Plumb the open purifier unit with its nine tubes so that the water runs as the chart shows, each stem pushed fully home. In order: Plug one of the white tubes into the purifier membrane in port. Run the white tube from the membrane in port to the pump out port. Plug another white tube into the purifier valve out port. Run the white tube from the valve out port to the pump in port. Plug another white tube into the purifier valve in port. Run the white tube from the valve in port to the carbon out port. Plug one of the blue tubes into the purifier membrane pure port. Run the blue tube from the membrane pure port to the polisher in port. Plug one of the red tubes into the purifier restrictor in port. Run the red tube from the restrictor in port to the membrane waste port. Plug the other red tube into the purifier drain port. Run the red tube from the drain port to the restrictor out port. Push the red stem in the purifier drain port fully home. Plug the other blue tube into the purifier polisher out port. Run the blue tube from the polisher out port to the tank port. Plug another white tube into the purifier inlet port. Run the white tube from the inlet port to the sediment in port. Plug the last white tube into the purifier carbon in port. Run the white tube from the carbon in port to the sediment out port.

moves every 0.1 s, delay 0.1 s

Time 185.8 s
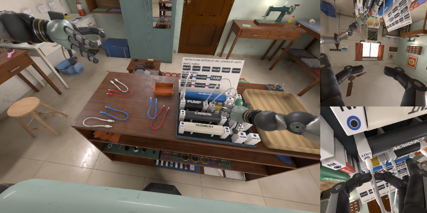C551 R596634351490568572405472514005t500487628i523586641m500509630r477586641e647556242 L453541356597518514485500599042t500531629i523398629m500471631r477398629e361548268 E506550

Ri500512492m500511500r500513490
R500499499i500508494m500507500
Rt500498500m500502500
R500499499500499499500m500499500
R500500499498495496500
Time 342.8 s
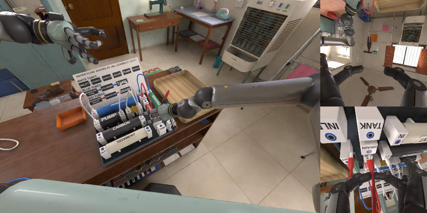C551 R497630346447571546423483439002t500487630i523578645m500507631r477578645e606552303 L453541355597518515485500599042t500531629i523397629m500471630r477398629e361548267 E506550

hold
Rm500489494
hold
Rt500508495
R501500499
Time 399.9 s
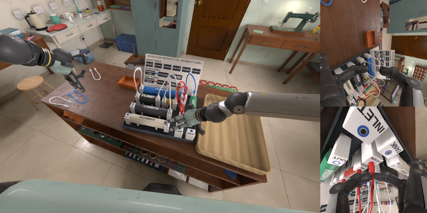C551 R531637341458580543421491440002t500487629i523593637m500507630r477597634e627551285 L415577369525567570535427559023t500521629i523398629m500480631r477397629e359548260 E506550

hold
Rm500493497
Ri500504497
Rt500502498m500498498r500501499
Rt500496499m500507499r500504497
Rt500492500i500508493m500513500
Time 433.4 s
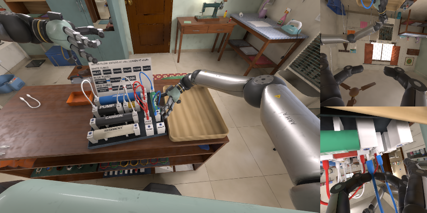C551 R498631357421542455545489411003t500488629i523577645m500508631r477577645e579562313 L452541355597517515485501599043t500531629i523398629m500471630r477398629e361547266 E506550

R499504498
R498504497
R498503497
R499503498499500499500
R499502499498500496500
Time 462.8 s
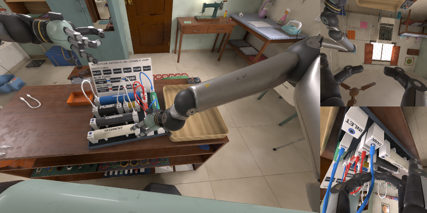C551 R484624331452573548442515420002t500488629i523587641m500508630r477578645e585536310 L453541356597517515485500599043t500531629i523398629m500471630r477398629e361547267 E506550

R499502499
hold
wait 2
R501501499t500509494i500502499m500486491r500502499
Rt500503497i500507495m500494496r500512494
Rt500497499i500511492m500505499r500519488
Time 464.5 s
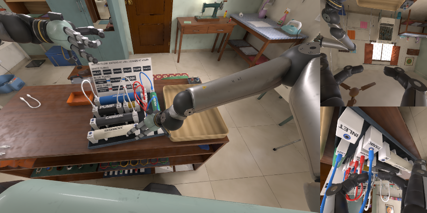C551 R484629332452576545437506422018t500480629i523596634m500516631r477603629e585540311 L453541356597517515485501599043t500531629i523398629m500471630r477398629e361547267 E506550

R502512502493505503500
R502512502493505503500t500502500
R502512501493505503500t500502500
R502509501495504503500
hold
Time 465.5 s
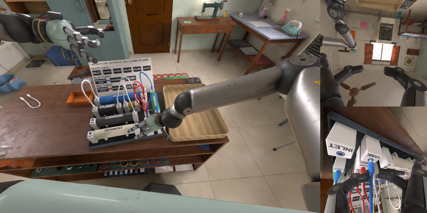C551 R485636333452579539430493429015t500483629i523597634m500516631r477603629e588546311 L453541356597517515485500599043t500531629i523398629m500471630r477398629e361547267 E506550

R501496500t500504500m500495500
R501496501t500504500m500495500
R501497500t500504500i500503497m500495500
Rt500504500m500495500
Rt500504499m500495500
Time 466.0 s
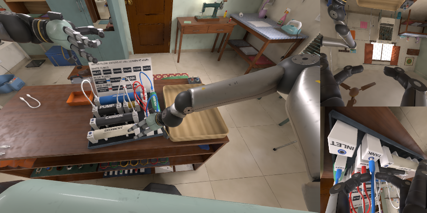C551 R485635333452579539430493429005t500487630i523601631m500510631r477603629e588546311 L453541356597517514485501599043t500531629i523398629m500471630r477398629e361547267 E506550

Rt500505499m500495500
Rt500503499m500494500
R500499499t500501499m500498499
Rt500505496i500502498m500492495r500498502
Rt500509494i500498501m500488492r500494505
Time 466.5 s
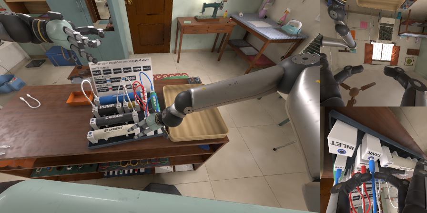C551 R485635334452579539430493429003t500487630i523599632m500508632r477603629e588546311 L453541356597517515485500599043t500531629i523398629m500471630r477398629e361547267 E506550

Rt500507496i500495504m500491495
Ri500494505r500494505
Ri500496503r500494505
Ri500497502m500491495r500494505
R501501498t500507496r500493505
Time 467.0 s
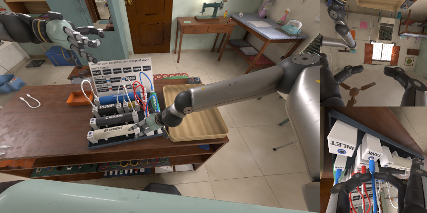C551 R485635334452578539430493429002t500488630i523590639m500507631r477593637e588546311 L453541356597517515485501599043t500531629i523398629m500471630r477398629e361547267 E506550

R501505498i500498501m500490494r500494504
R502506497t500508496i500497502
Rt500508495i500497502m500488493r500496502
R502504498t500509495i500496502m500487492r500496502
Rt500510494i500498501m500486491r500496502
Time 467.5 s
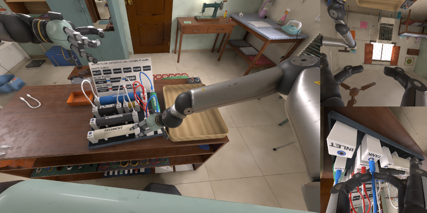C551 R485636334452578540430493429001t500488629i523585642m500507630r477585642e588547311 L452541356597517515485500599043t500531629i523398629m500471630r477398629e361547267 E506550

R501504498t500511493i500499501m500484490r500495502
R501505497t500511494i500497501r500495502
R502506495i500498501r500495502
R503509493i500500499r500496502
R504514492i500498501e499508502
R503516493e498509502
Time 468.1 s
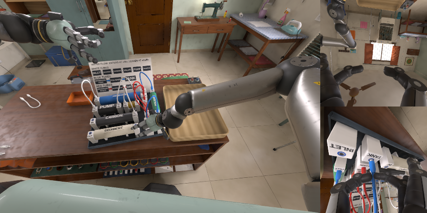C551 R485637333452578541430493429001t500488628i523584642m500507629r477578645e588547311 L452541356597517514485500599043t500531629i523398629m500471630r477398629e361547267 E506550

R502517494i500495502e498511502
R502517495e498511502
R501518495e497511501
R501519495i500498501m500485493
R499517496
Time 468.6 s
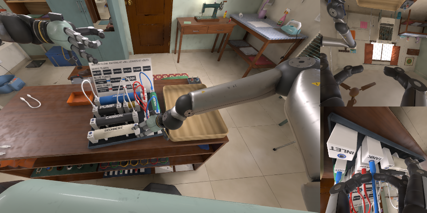C551 R485638334452578541430493429001t500488627i523579644m500506628r477578645e588548311 L452541356597517515485500599043t500531629i523398629m500471630r477398629e361547268 E506550

R499516496t500508498i500501500m500489497r500501499
Rt500506500i500504498m500493500r500505498
R499512496t500505500i500509496m500494500r500509495
R499506497i500510494r500511494
R499504497i500509494r500509495
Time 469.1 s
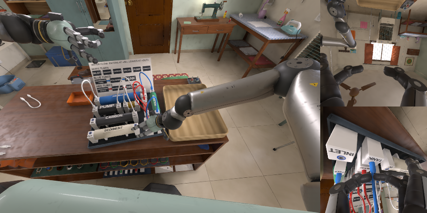C551 R485638334452578540430493429001t500488627i523584642m500506628r477583642e587548312 L452541356597517515485500599043t500531629i523398629m500471630r477398629e361547268 E506550

R499504497i500506496r500507496
hold
hold
Rt500506499m500492498r500499500
R499502497t500507498i500498501m500491497r500498501
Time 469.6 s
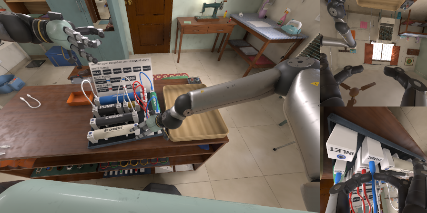C551 R485638333452578540430493429001t500487628i523592638m500506629r477591638e587548311 L452541356597517515485500599043t500531629i523398629m500471630r477398629e361547267 E506550

R499498497i500497502r500497502
R499496497t500508497i500496502m500490495r500497502
Rt500509496i500496502m500489494r500497502
R500498498i500496502m500488492r500497502
R500498498t500510495i500497502m500487492r500496502
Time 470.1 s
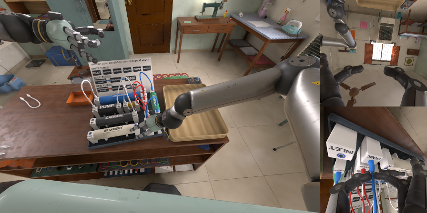C551 R485637333452579539430493429001t500487630i523586641m500507631r477585641e588547311 L452541355597517515485501599043t500531629i523398629m500471630r477398629e361547267 E506550

Rt500510494i500497502m500487491r500496502
Rt500509495i500499501m500489492r500499501 Lt500496500m500503500
Rt500502497i500507496m500498496r500508495 Lt500494500m500505500
Rt500493500i500513491m500509499r500515490
Rt500491499i500513491m500513499r500514490 Lm500505500
Rt500491500i500512491m500513500r500511491 Lt500497500m500505500
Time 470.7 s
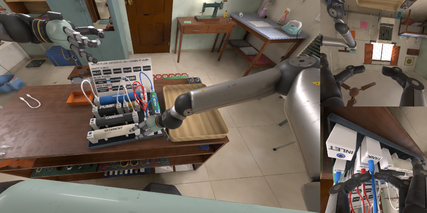C551 R485637333452578539430493429016t500482629i523596634m500515630r477598633e588547311 L452541355597517515485500599032t500525629i523398629m500476630r477398629e361547267 E506550

Rt500493499m500508500r500506495 Lm500505500
Rt500497500m500503500r500504497 Lt500498500
Rt500499500 Lt500497500
Rt500501500i500501499 Lt500499499i500501501m500503499
Rt500501500 Lt500500499i500500499m500500501
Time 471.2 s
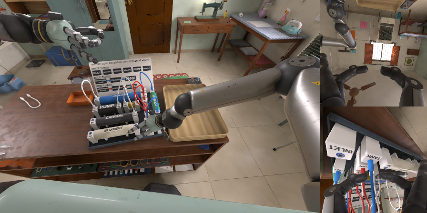C551 R485637333452579539430493429025t500478629i523602630m500520630r477603629e588547311 L453541356597517515485501599024t500523629i523398630m500481630r477398629e361547267 E506550

R505497497 L499501499497498500500i500500499m500501500
R513494492 L495505500491493501500t500499500i500499499m500499500
R519488492e517490493 L491507501486490502500
R521482496e519485491 L491508501485489502500m500499500
R520474501e519479489 L491508502485489501500
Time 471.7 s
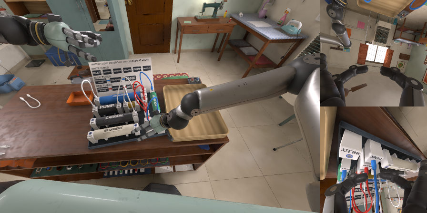C551 R493631331452578539430493429024t500478629i523603629m500520630r477603629e595543308 L448545357594523525470520593024t500522629i523397629m500480630r477398629e360548263 E506550

R518465504 L490508503485489501500
R516458505 L490509503485489502500
R515452505500499500500 L491509502485490502500
R513449504e515466481 L491508501485490501500
R513447504500499499500 L491507502485489501500
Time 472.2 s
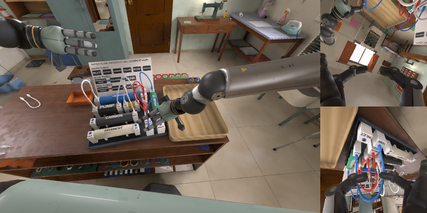C551 R500609333451578539431493428024t500478629i523603629m500520630r477603629e605527299 L443550359588532534454543578024t500522629i523397629m500480630r477398629e359548260 E506550

R514449504 L491508502485489501500
R517452505500499500500 L491509502486488501500
R524459507499497500500 L491508503487487500500
R533468509499495500500e527494472 L492508503488487499500
R541477512500494500500 L492509502488487498500
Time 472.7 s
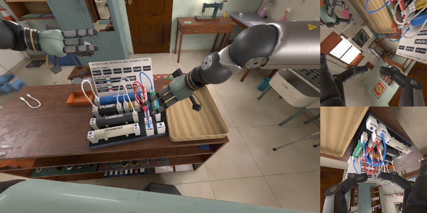C551 R514583338449579536435493424024t500478629i523603629m500520630r477603629e617517285 L436555362579542545439562549024t500522629i523397629m500480630r477398629e359548258 E506550

R548482514500493500500 L491508502488486498500
R551486515500493500500 L491508502488486498500
R553487515500493500500 L491508502488486498500
R552487515500493500500e517506478 L491509502489486498500
R551487515500493500500e511502482 L491508503489486498500
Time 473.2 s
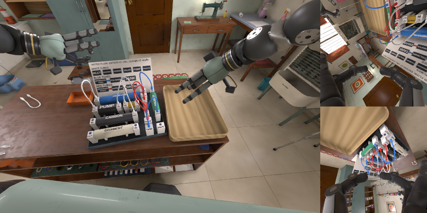C551 R541576346445578528446493416024t500478629i523603629m500520630r477603629e631523270 L430561364567550555433573516024t500522629i523397629m500480630r477398629e358549256 E506550

R539490511500494500500 L490509503488486498500
R519495504 L490508503489486497500
R504498500500500499500 L490508502490485497500
L490509502490485497500
L490509502491485496500
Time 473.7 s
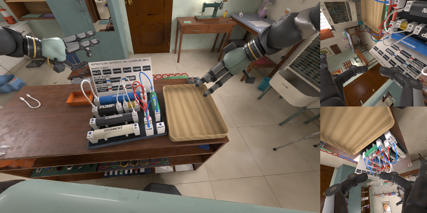C551 R549574348444579526450493414024t500478629i523603629m500520630r477603629e633523267 L425565366556557560437577486024t500522629i523397629m500480630r477398629e358549256 E506550

L491509502493484495500
R501500499 L491508502493483495500
L491508502493483495500
L491508503494484495500
L490509503494484495500
